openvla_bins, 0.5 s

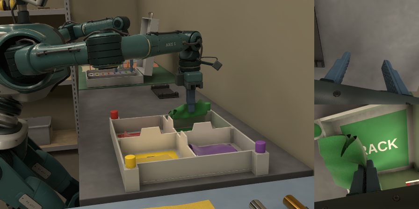R 105 11 1177, 4 96 26, 19 25 -95, 3. L -154 -164 1740, 3 97 24, -100 3 -1, 60. Base. Camera 401, -4 -97 -25

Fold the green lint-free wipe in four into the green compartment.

133 147 113 128 128 128 12 128 128 128 128 128 128 138 128 128 128
